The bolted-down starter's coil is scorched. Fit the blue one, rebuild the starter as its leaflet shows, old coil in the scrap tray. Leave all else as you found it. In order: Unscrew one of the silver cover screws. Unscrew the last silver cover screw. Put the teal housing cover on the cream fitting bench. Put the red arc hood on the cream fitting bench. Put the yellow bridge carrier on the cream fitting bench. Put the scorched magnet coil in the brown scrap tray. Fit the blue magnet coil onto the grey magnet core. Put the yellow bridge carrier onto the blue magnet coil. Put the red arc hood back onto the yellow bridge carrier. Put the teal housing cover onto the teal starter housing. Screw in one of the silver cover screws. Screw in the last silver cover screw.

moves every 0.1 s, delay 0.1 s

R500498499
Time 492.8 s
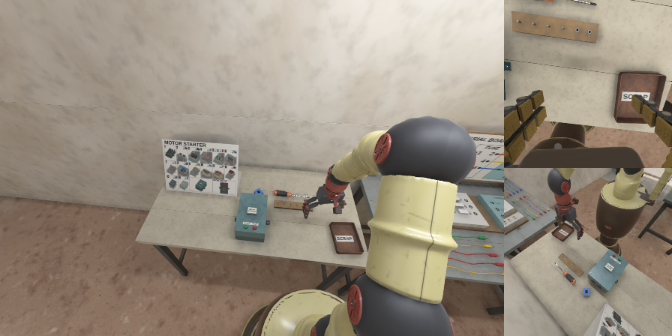C548 R577701364500600500600500506132e560549301

B500503500
B500512500
B501525500
B501537500
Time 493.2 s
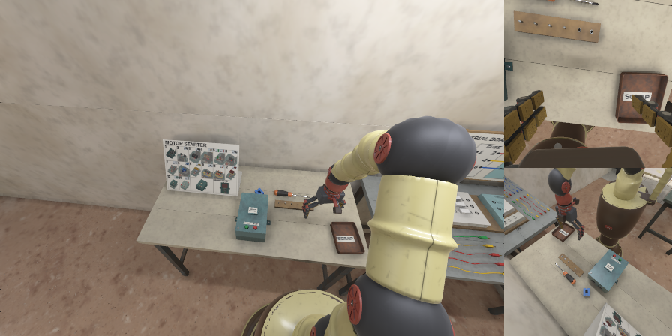C548 R575702364499600500600501506132e557549301

R495498499 B501548500
B501557500
B502563500
B502567500
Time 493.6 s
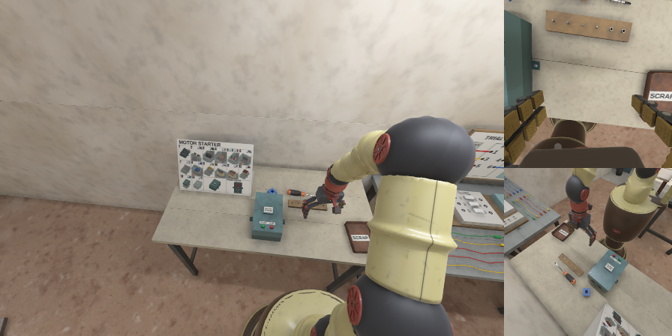C548 R576701364500600500600500506132e559549301

B501568500
B501567500
B501562501
B501556501
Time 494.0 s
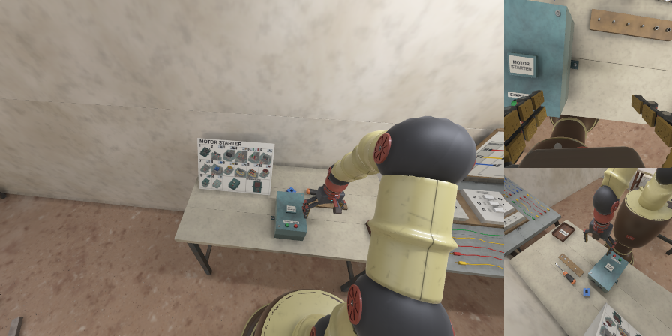C548 R577701364500600500600500506132e561549301

B501547500
B501537500
B501524500
B500511500
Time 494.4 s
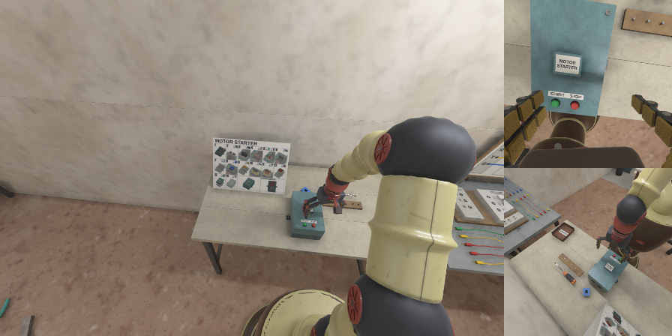C548 R578701364500600500600500506132e562549301

hold
hold
hold
hold
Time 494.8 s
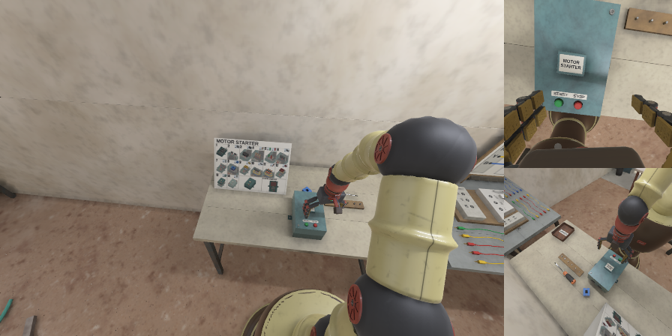C548 R577701364500600500600500506132e559549301

R499496499500505500460
R499492499500513500460
R498486498500525500460
R496482497500535500500
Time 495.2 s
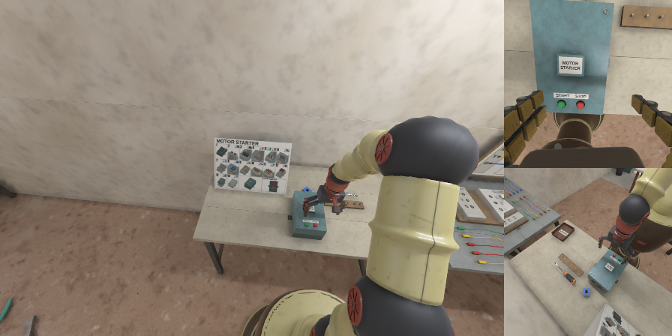C548 R577699364500600500599500488132e559548299

R490480495500545500500
R484481494500551500500
R479485492499554500460
R477488492499555500460
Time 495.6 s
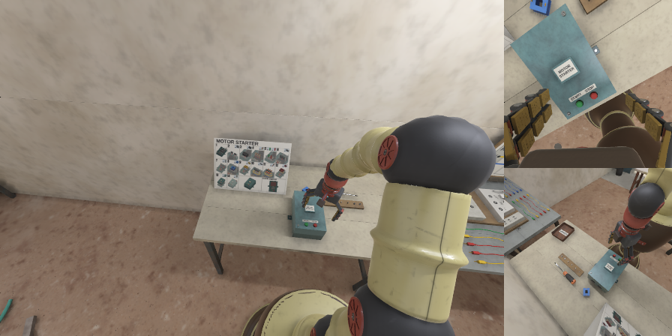C548 R571692362500600501568500427110e556544294

R475493491500555500460
R474496490500555500460
R474499490500555500460
R475500490500555500460
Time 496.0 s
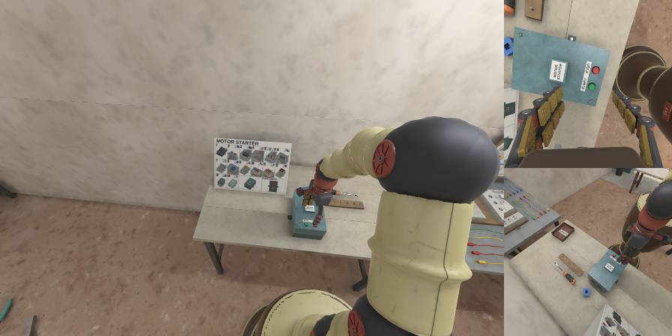C548 R560690359501600500496500400073e551542290

R475501491501554500460
R476503491501553501466
R480505492500547501500
R485506494500539501500
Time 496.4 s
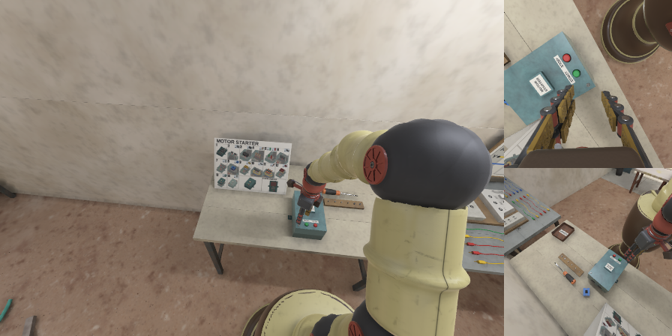C548 R551692356501600500430500429036e547542289

R492507496500527500500
R496506498501518500500
R499503498500511501500
R500501498500507501500
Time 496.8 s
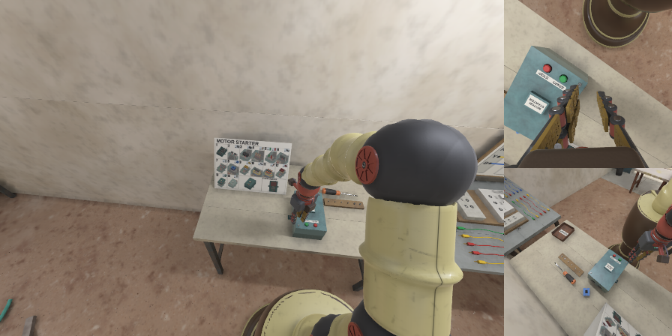C548 R548695355500600500412500453030e547543290

hold
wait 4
R501498499
hold
R501497498
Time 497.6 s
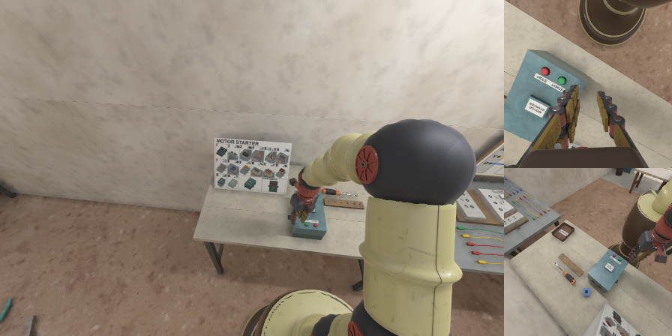C548 R548695355500600500411500455030e547543290

R501498498
hold
hold
R504502502500500500487
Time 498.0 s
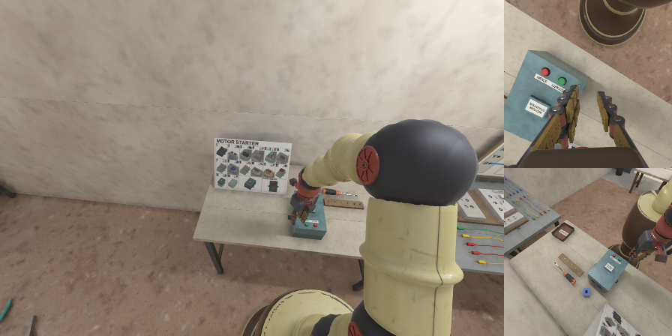C548 R548695354500600500411500455030e547542290

R507507505
R509516507
R510524507501501500500
R508525504
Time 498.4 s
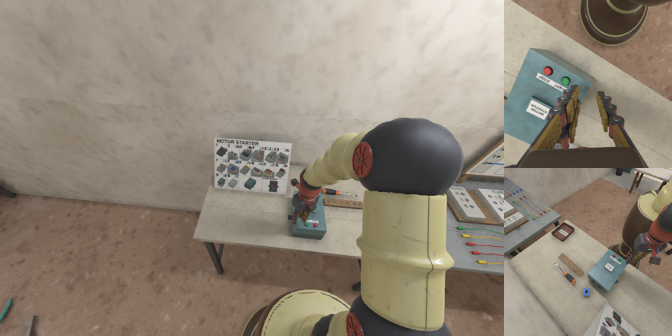C548 R551701357500600500411500455022e548546297

R504520501
R501513499
R500509499
R500505499
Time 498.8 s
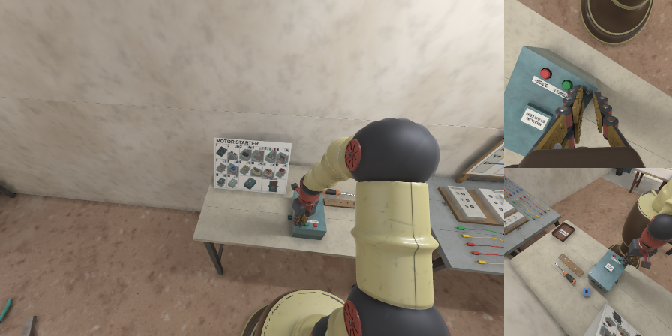C548 R552708358500600500410500456017e549550302

R500503499
R501501499
hold
hold
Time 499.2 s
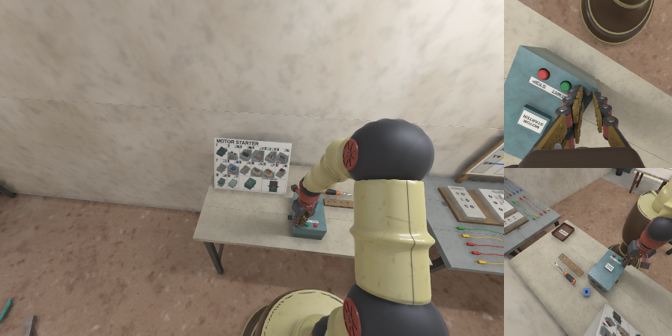C548 R552710358500600501410500456017e549551303

hold
hold
R500500499
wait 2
R500500499500500500492
R500500499500500500492
R500500499500500500492
hold
R501499499500500500487
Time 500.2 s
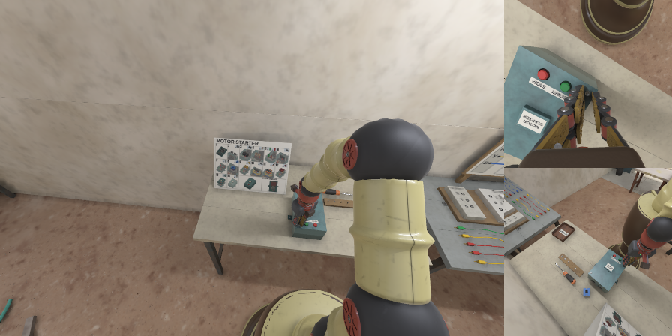C548 R552710358500600500410500456009e549551303

hold
hold
hold
R500499498500487500500
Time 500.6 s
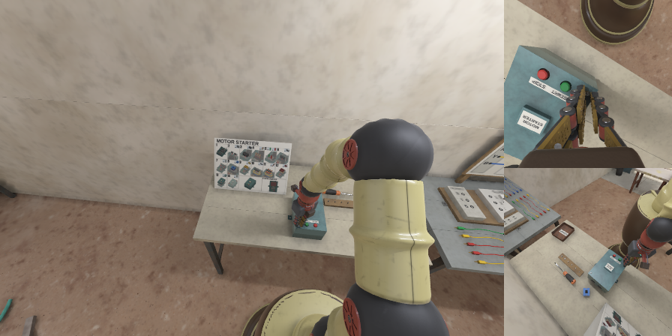C548 R552710358500600500410500456008e549551303

R499499497500464501500
R498499496499446501500
R499499496499440501500
R499499495500439500500
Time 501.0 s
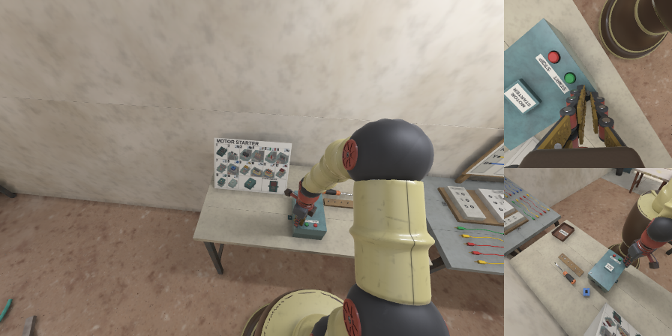C548 R551710357500600500455500411008e549551302

R500499495500439501500
R501499495500439501500
R502499495499439501500
R503499496500439500500
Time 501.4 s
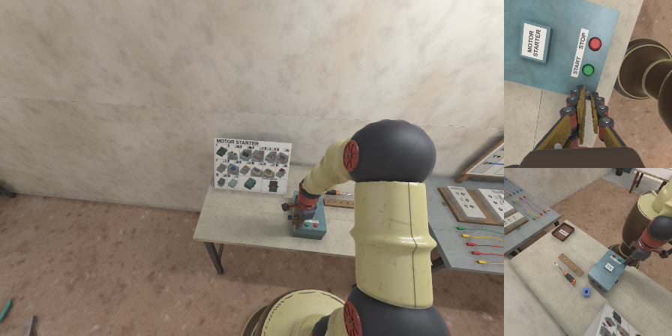C548 R551710355499600500539500408008e549550301

R503499496500439500500
R504499497500439500500
R504499498500439500500
R504499499500439500500
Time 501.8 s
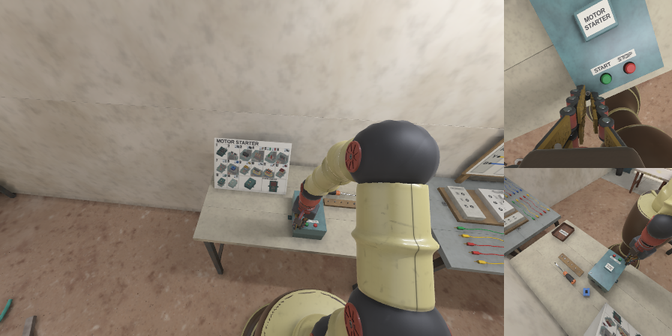C548 R552710354499600500595501470008e549550301

R504499499500438500500
R504499500500438500500
R504499501500439500500
R503499502501439500500
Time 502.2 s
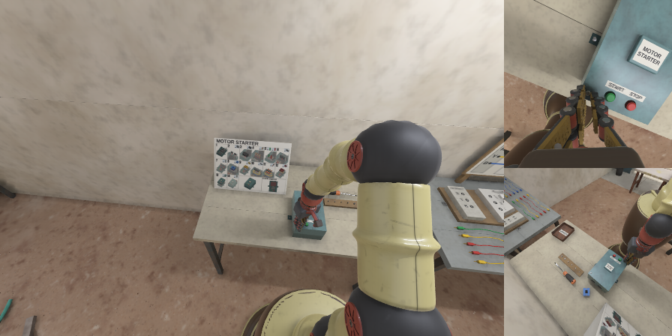C548 R554710355499600499585501553008e550550301

R502499502501439500500
R502499503501439500500
R501499503501439500500
R500499502501452500500
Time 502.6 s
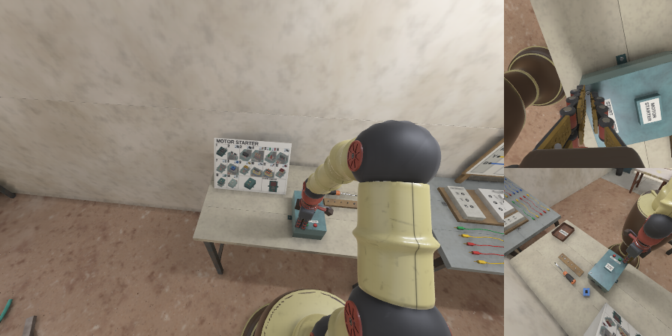C548 R555710356500600499514501599008e550551302

R500499501501475500500
R500499499500492500500
R500499499500499500500
hold
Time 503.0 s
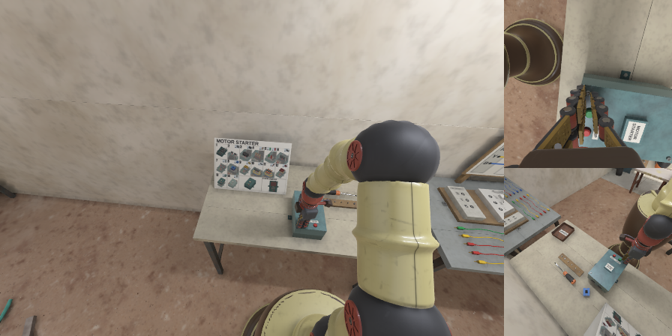C548 R555710356500600500492500600008e550551302

R500499499500501500510
R500499499500500500507
hold
hold
hold
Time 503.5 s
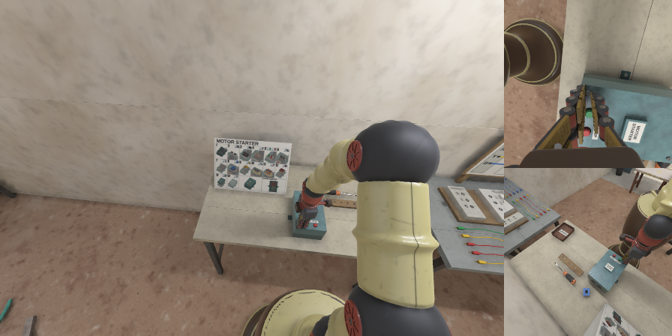C548 R555710356500600500492500600014e550551302

hold
R500499498500513500500
R500499497500536500500
R499499496500554500500
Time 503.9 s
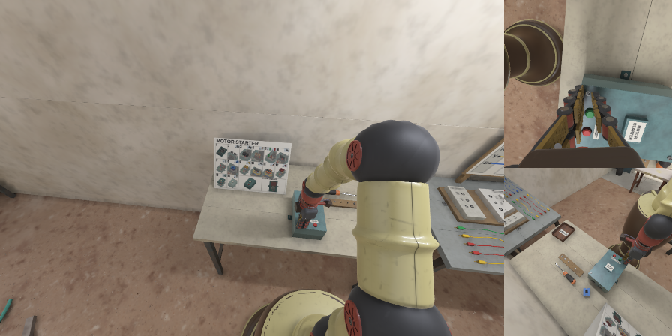C548 R555710356500600500504500600015e550551302

R499499496500561500500
R499499495500562500500
R499499496500561499500
R498499497500561499500
